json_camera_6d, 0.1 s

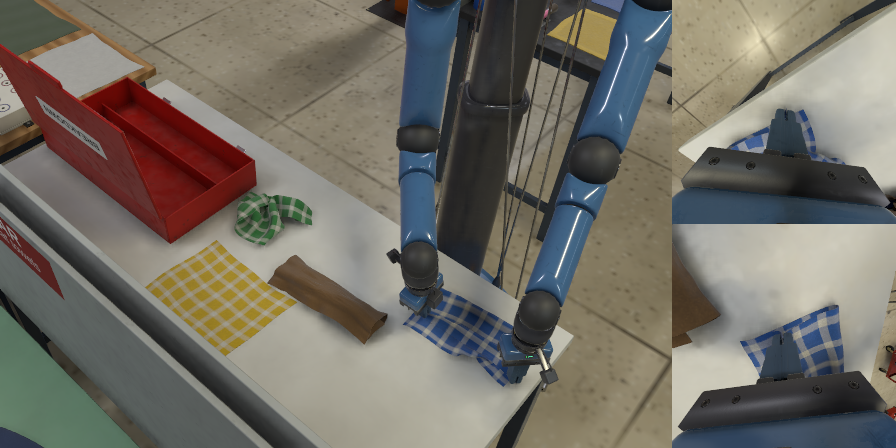R 197 193 1601, 14 54 83, 65 -68 33, 3. L 376 317 1489, -2 69 72, -100 5 -8, 2. Base. Camera 1305, 3 -69 -72
{"right": {"position": [0.197, 0.193, 1.601], "rotation": [-0.747, -0.495, 0.444, 0.651, -0.681, 0.335], "gripper": 0.003}, "left": {"position": [0.376, 0.317, 1.489], "rotation": [0.088, 0.720, -0.688, -0.996, 0.047, -0.078], "gripper": 0.002}, "base": [0.000, 0.000, 0.000]}

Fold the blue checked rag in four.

{"right": {"position": [0.197, 0.193, 1.601], "rotation": [-0.746, -0.496, 0.444, 0.651, -0.681, 0.334], "gripper": 0.020}, "left": {"position": [0.375, 0.317, 1.489], "rotation": [0.087, 0.720, -0.688, -0.996, 0.048, -0.076], "gripper": 0.016}, "base": [0.000, 0.000, 0.000]}
